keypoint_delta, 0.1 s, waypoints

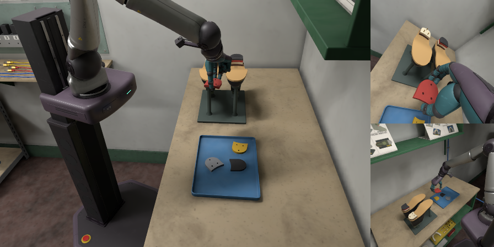R 76 503 921, 0 100 0, 37 0 93, 54, tips 15 11 125, 24 80 126, 6 79 126, -10 42 61, -22 40 55. Base. Camera 1576, -4 60 80, 100 6 0

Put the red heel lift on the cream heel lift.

R507490593511501511490501487t500505500i500498500m500499500r500499501l500500500 B500500500
